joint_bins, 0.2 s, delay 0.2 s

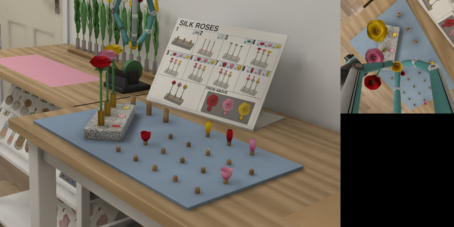R joints 97 30 -81 79 -89 102 -64, 582 -83 253, 0 0 -100, 40 -91 0, 24, tips 0 -18 199, 16 9 199, -16 9 199. Torso joints 350. Base. Camera -320 -1257 515, 64 71 -30, 76 -65 5

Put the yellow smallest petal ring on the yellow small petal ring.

128 120 128 124 127 127 132 30 128 128 128 128 128 128 128 128 128 128 128 128 128
